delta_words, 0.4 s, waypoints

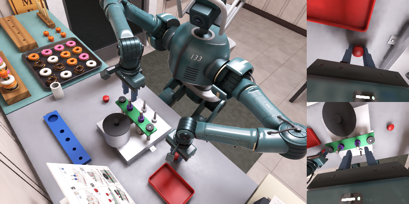R -42 567 507, 0 100 0, -66 0 75, 38. L 156 753 354, 0 100 0, -66 0 75, 30. Base. Camera 771, 6 76 64, 100 -8 0

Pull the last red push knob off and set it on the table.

R down 71 near 1 L down 3 tipaway 0 close 30 B500500500
